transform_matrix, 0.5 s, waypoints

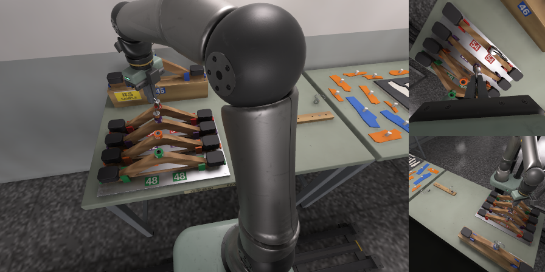R 488 230 237, 0 0 -100, 73 -69 0, 4. Base. Camera 7 138 626, 61 -10 -79, -16 -99 0
matrix: 0.688 0.725 -0.002 0.488 0.725 -0.688 -0.002 0.230 -0.003 0.000 -1.000 0.237; gripper: 0.004
base: 0.000 0.000 0.000

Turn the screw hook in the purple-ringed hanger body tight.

matrix: -0.356 0.934 0.000 0.488 0.934 0.356 -0.003 0.230 -0.003 -0.001 -1.000 0.237; gripper: 0.000
